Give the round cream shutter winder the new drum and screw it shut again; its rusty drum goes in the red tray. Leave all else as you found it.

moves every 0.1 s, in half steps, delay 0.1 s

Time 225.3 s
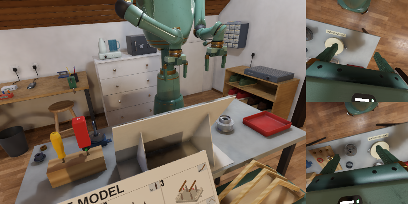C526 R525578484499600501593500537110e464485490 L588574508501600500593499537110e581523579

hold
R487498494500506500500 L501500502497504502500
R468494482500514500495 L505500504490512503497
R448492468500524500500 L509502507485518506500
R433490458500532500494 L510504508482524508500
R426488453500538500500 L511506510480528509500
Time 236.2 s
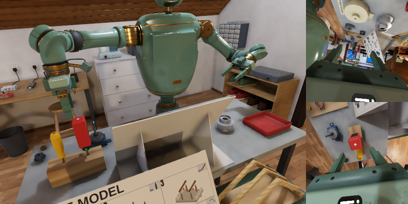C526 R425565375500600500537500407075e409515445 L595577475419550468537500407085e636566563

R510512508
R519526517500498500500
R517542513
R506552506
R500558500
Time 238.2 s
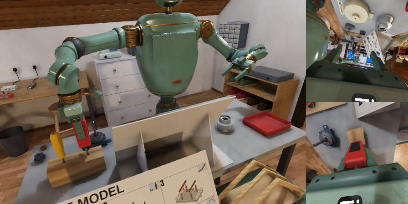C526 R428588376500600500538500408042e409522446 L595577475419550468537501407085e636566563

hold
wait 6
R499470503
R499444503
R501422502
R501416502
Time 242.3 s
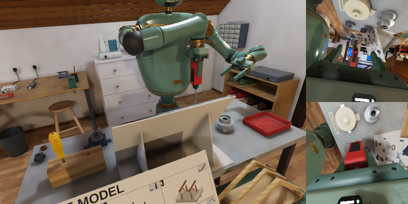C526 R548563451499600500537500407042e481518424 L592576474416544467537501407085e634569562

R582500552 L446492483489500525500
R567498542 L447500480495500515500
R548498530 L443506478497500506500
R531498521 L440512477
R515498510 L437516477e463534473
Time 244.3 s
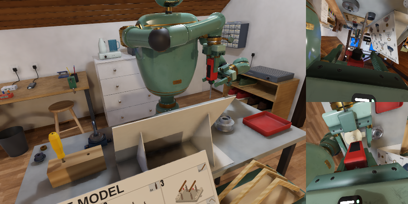C526 R569564464500600500537500407042e504518433 L565578464410526464537500407085e617585552

L507498480
L506498483
L504498491
hold
hold
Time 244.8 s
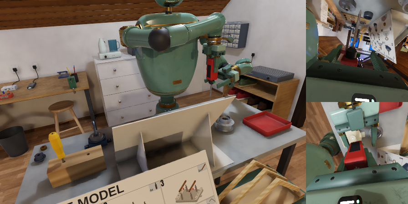C526 R569564464500600499537499407042e504518433 L566578460410526464537500407085e618585548

hold
L510496517
L525490534
L548484539
L566484533499502498497e534472531
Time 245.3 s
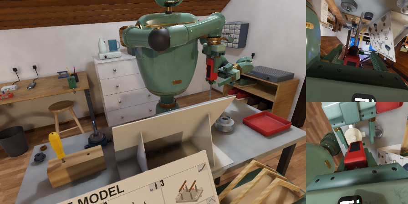C526 R569564464500600500537500407042e504518433 L570577464410526464537500407085e619584551

L562496519502508487500
L547510505505516476497
L536520495505520469500
R498500501 L531524493504520467497
R495512512 L531524493503520466500
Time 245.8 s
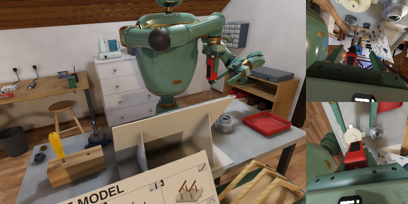C526 R569564464500600500537500407042e504518433 L583579466413542475526496404076e631575551

R492526521 L531524493503520466497
R490532527 L533524492505520465500
R490532527 L533524492505518465500
R492524521 L533522492504518467500
R495516515 L534522494504520467495
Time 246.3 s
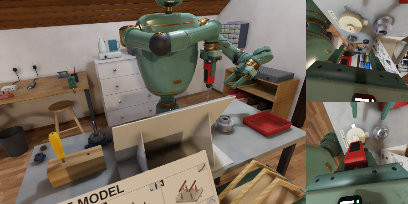C526 R567572470500600500537500407042e504524433 L593586464428569493505495400073e639565538

R496506509 L534522491504520467500
R498502504 L533522492504518467500
L528518493503516470500
L525514495502514476497
L519510496501510483500
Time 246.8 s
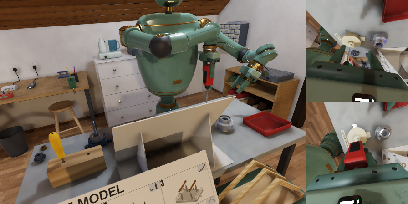C526 R566573471500600500537500407042e504525434 L601591462449586505488499401065e641560528

L511506498502506487500
L504502500e496502493
hold
hold
hold
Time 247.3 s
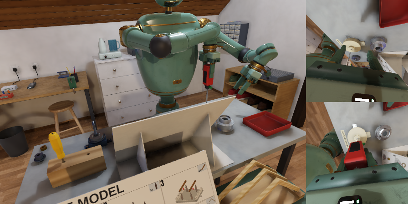C526 R566573471500600500537500407042e504525434 L603592462454588507486500401065e640560527

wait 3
L498498501
hold
hold
R496506500e497514499
R494516497
R494518497
R495514499
R498510501
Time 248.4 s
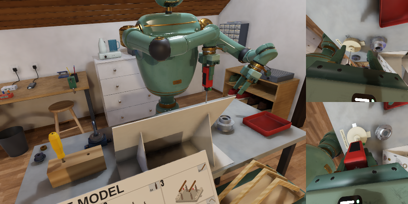C526 R565576470500600500537500407042e503528433 L603592462454588507486500401065e640560527

R498508501
hold
R498500501
hold
hold
R501500502
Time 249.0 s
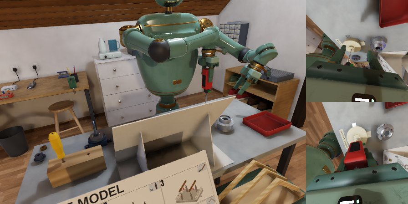C526 R565578470500600500537500407042e503529433 L603592462454588507486500401065e640560527

R500504500
R500508500
R498510501
R498512501
R500510500
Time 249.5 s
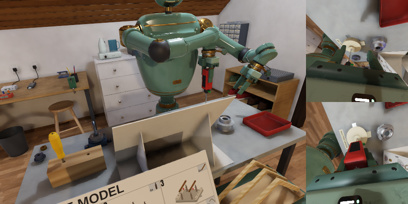C526 R565579470500600499537499407042e503529433 L603592462454588507486500401065e640560527

hold
R500510500
hold
hold
hold
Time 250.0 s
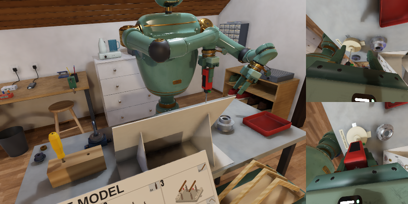C526 R565578470500600499537499407042e503529433 L603592462454588507486500401065e640560527

R500508500
hold
hold
R498510501
hold
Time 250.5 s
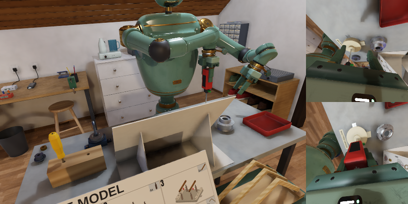C526 R565578470500600499537499407042e503529433 L603592462454588507486500401065e640560527

hold
R500510500
hold
R500508500
hold
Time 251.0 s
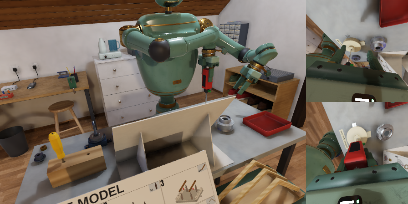C526 R565578470500600499537499407042e503529433 L603592462454588507486500401065e640560527

hold
hold
hold
hold
hold
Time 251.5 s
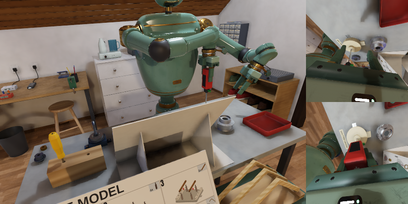C526 R565578470500600499537499407042e503528433 L603592462454588507486500401065e640560527

hold
R498508501
hold
hold
hold
